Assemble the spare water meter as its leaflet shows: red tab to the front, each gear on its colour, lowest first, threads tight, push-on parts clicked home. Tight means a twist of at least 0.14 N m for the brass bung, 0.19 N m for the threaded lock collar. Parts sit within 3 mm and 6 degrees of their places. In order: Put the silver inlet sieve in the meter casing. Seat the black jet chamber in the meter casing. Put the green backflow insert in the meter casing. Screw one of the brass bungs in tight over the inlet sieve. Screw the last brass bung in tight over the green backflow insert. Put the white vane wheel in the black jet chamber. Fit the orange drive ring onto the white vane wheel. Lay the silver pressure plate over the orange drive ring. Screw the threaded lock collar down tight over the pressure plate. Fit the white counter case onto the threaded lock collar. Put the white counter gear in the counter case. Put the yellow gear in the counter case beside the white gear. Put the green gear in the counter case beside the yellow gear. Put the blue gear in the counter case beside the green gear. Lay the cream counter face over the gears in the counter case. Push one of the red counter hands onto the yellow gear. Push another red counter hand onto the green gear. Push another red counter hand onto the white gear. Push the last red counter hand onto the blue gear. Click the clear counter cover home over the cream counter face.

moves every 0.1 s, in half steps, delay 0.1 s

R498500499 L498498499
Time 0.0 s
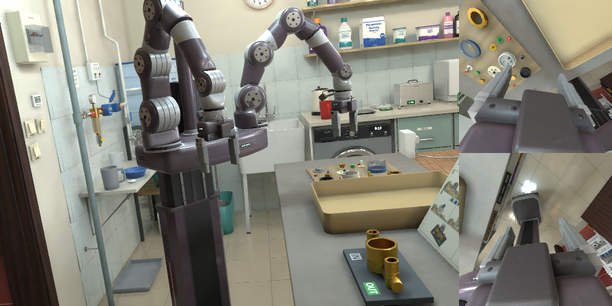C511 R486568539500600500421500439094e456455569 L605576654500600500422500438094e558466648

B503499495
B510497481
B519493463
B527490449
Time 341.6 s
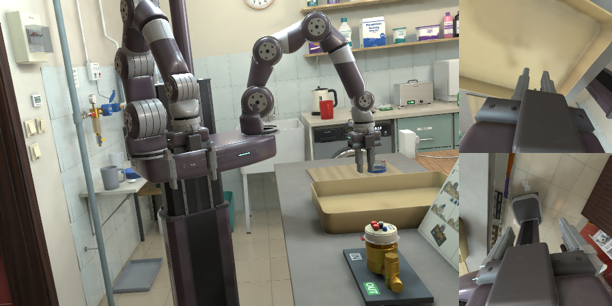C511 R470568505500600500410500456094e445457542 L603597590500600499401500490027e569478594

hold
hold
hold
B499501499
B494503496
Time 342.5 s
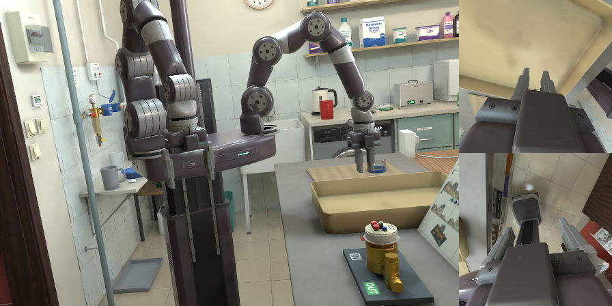C511 R467568512500600500409500459094e443457553 L602597593500600500400500493027e569478600

B459519474
L500500500 B453521471
B448524468
B444526466
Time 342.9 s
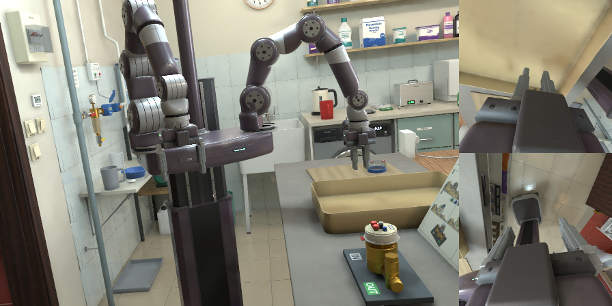C511 R460568533500600500406500466094e440457577 L602597603500600500400500501027e569478614

B441528464
B439529462
B437530460
B436530460
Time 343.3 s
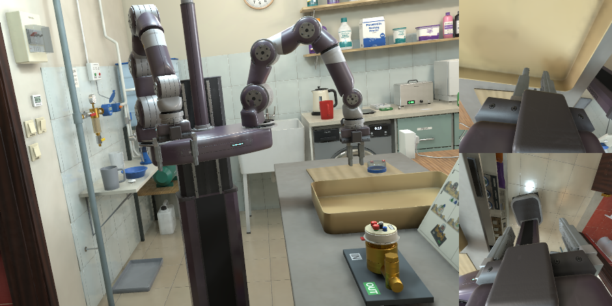C511 R454568564500600500403500477094e438457610 L602597618500600500401500512027e571478631

B436530460
B437530460
B438529461
B440528463
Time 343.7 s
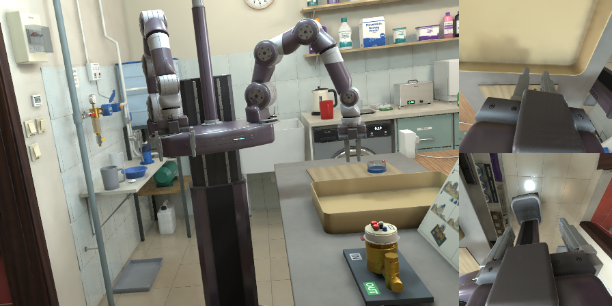C511 R451568597500600500401500489094e441457644 L605597632500600500403500524027e575478649

B444526466
B449524468
B454522471
B459519474
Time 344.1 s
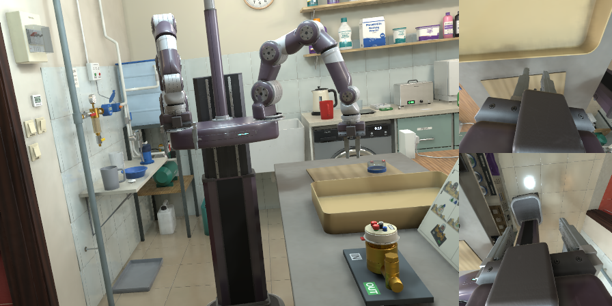C511 R452568626500600500400500499094e446457672 L608597645500600500406500534027e581478664

B465516478
B471513482
B478509487
B486506491
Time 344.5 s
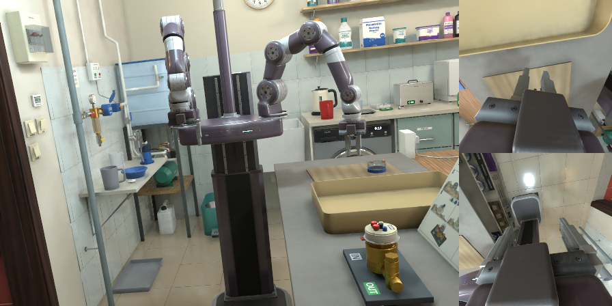C511 R454568643500600500400500506094e450457688 L611597652500600500408500540027e584478672

B493503496
hold
hold
hold
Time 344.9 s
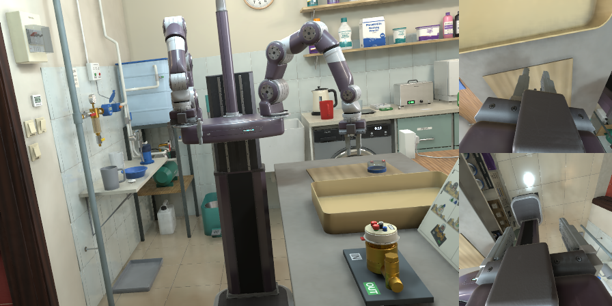C511 R454568645500600500400500507094e451457690 L611597653500600500409500541027e584478673

hold
hold
L512502524500490500500
L530508547500480500500
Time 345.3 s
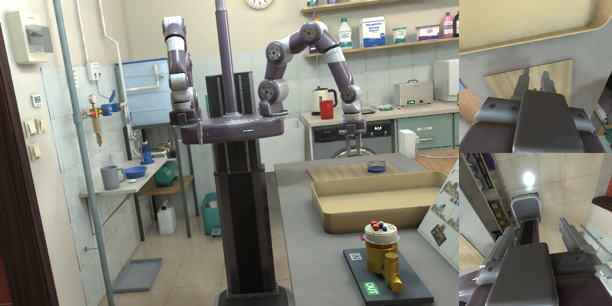C511 R454568645500600500400500507094e451457690 L612597654500600500408500540027e585478674

L550514573500470500500
L561516595500462500500
L569518606501460498500
L572520609501460498500
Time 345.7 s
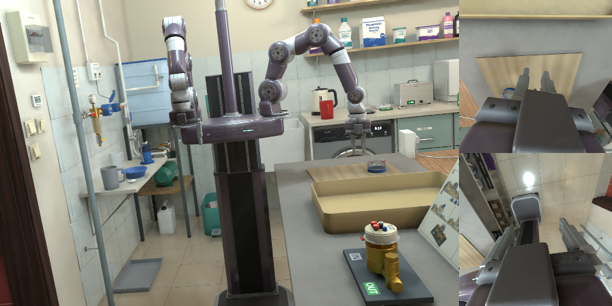C511 R454568645500600500400500507094e451457689 L623600670499600499402499517027e595482685

L572520609501460498500
L572520609503462499500
L572518609503464499500
L572518609504466497500
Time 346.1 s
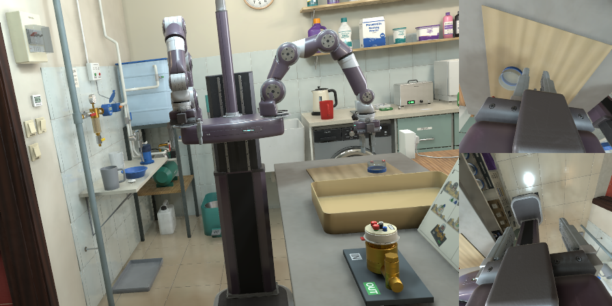C511 R454568645500600500400500507094e451457689 L640605693499600499401499489027e605489699

L572518609502470496500
L572520609501472498500
L572520609503474499500
L572520609504476497500
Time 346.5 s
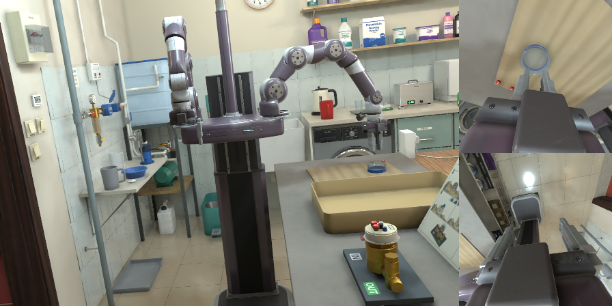C511 R454568645500600500400500507094e451457689 L656610716499600499406499467027e612500713

L571522607502480496500
L566526599501482498500
L548536572501488498500
L527540543504492497500
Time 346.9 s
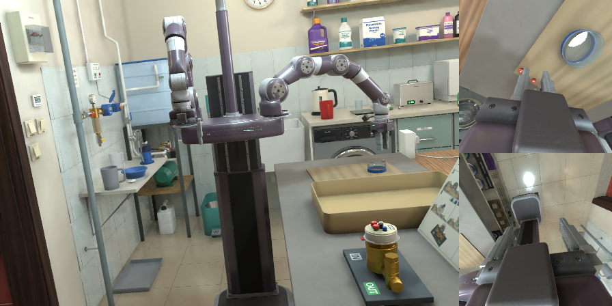C511 R454568645500600500400500507094e451457689 L671616738499600499412498453027e618518724

L510526519
hold
L498498499
hold
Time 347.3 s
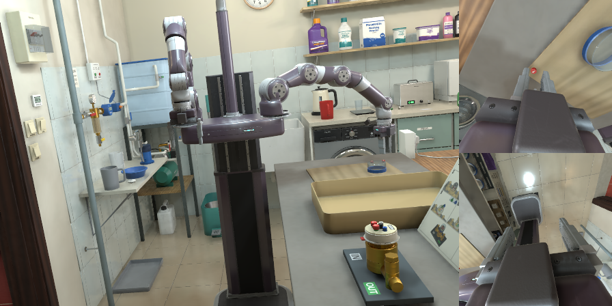C511 R454568645500600500400500507094e451457689 L673621742500600500413500451027e618523725

hold
hold
hold
hold
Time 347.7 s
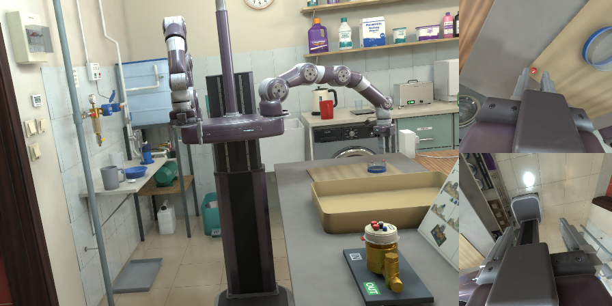C511 R454568645500600500400500507094e451457689 L673621742500600500413500451027e618523725

L497498496
hold
hold
hold
L496512503
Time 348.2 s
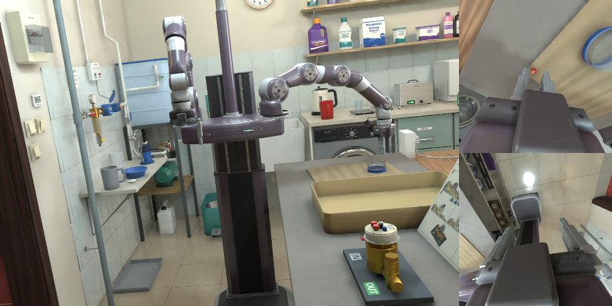C511 R454568645500600500400500507094e451457689 L673621741500600500413500451027e618523725

L496528507
L496536507
L499536506
L498528504
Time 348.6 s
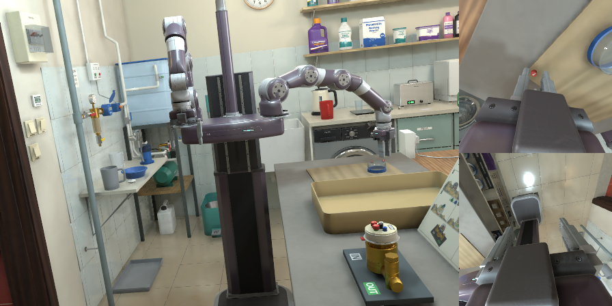C511 R454568645500600500400500507094e451457690 L673627743500600500413500451027e619530726

L496518503
L497508501
L498502499
hold
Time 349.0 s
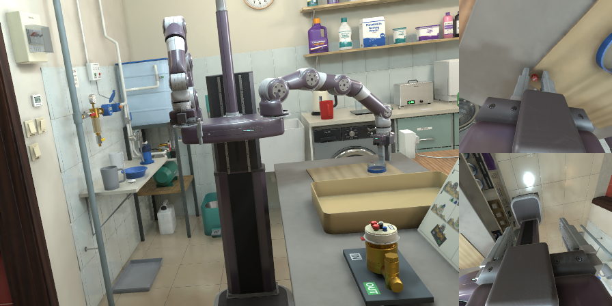C511 R454568645500600500400500507094e451457689 L673631743500600500413500451027e618533726

hold
L498498499498500499480
hold
hold
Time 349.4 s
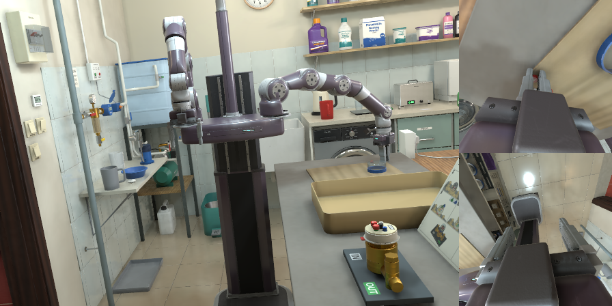C511 R454568645500600500400500507094e451457689 L673631743500600499413500451014e618533727

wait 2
L496504498
L496508498
L498508499
hold
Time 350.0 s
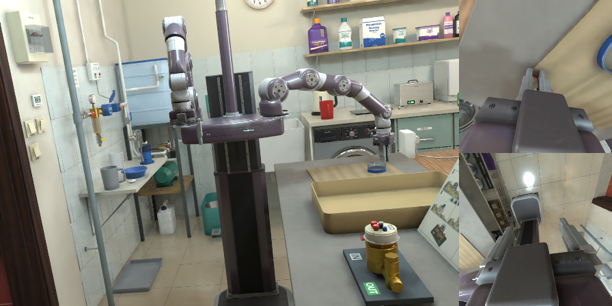C511 R454568645500600500400500507094e451457689 L673631743501600500413500451014e618534726

hold
L498482499
L496454495500496500500
L485424477500484500500
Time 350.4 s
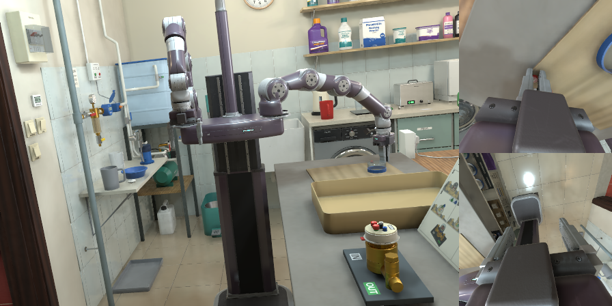C511 R454568645500600500400500507094e451457689 L673629743501600500413500451014e618529726

L471412451499472502500
L455428422499462502500
L444454399499458502500
L441468388499456502500
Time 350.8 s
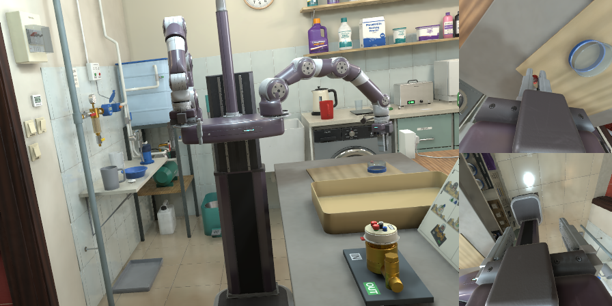C511 R454568645500600500400500507094e451457690 L666614731501600500426501433014e615507718

L441472388498458504500
L440472390498460504500
L438470389498460504500
L438470389499462502500
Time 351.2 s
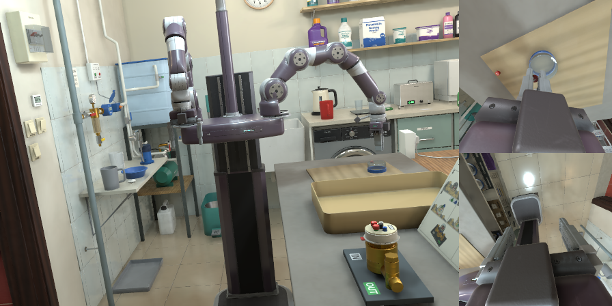C511 R454568645500600500400500507094e451457690 L654608707501600501450501413014e609494704

L438472389499466502500
L440472390497466501500
L442472391497468501500
L441472393496472503500
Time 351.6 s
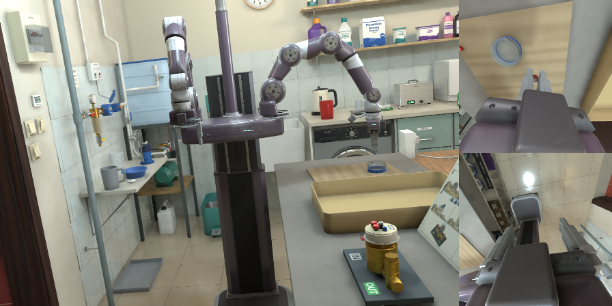C511 R454568645500600500400500507094e451457690 L641602684501600501475501403014e601486690

L443474396496480503500
L455478418499494502500
L467484442499504502500
L483490468497506501500
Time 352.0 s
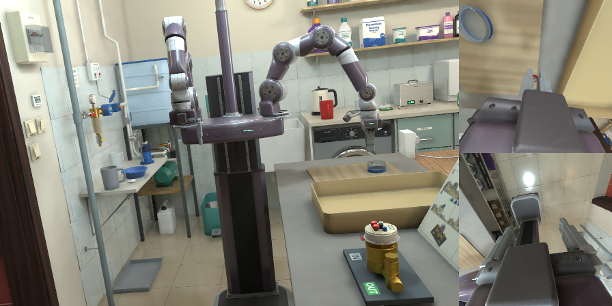C511 R454568645500600500400500507094e451457690 L631597664501600501485501401014e594481680

hold
hold
hold
L497498501
